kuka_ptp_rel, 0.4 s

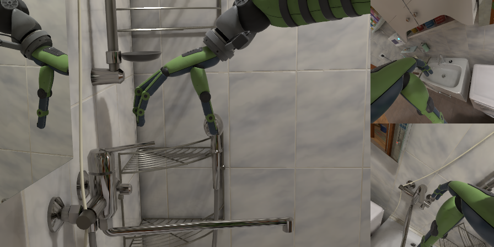R joints -20 -25 -94 75 8 50 -56, 85 -903 343, 13 -11 -99, 75 -63 17, 118, tips 15 -28 141, 23 110 144, 6 110 144. L joints -57 16 3 88 -44 76 64, 431 -88 483, 0 0 -100, -100 0 0, 118, tips 15 27 141, 23 -110 144, 6 -110 144. Torso joints 494. Camera 644 -185 531, -61 -76 -20, -77 63 -3

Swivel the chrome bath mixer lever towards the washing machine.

R: PTP_REL {A1 -1.35, A2 -1.10, A3 -1.03, A4 1.13, A5 -0.78, A6 -1.74, A7 -0.43}
